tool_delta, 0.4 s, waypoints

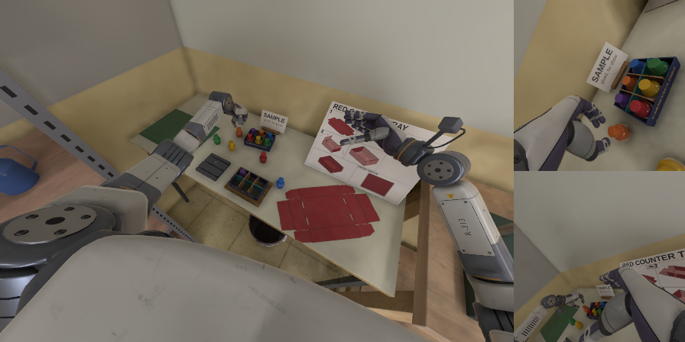R 259 328 388, -89 29 36, 36 -8 93, 96, tips 15 -12 123, 21 106 124, 4 106 125, -13 107 122, -28 104 102. L -96 578 717, -20 96 21, -72 0 -69, 26, tips 15 -26 124, 23 -67 125, 6 -67 126, -10 -40 66, -21 -39 60. Base. Camera 673, 0 81 58, 100 0 0

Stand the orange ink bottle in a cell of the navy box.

R500500500500500500500 L497495512500499500500t500500500i500500500m500501500l500500500 B500500500
